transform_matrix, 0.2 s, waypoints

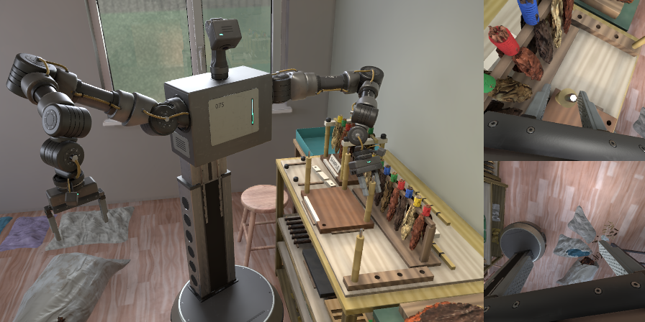R 270 -600 335, 0 0 -100, 0 -100 0, 110. L 493 345 171, 52 -14 -85, -26 -97 0, 46. Camera 1178 -750 931, -71 53 -46, 61 79 -3
right matrix: 1.000 -0.001 0.000 0.270 -0.001 -1.000 0.000 -0.600 0.000 0.000 -1.000 0.335; gripper: 0.110
left matrix: 0.817 -0.256 0.516 0.493 -0.216 -0.967 -0.138 0.345 0.534 0.001 -0.845 0.171; gripper: 0.046

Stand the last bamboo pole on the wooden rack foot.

right matrix: 1.000 -0.001 0.000 0.269 -0.001 -1.000 0.000 -0.600 0.000 0.000 -1.000 0.335
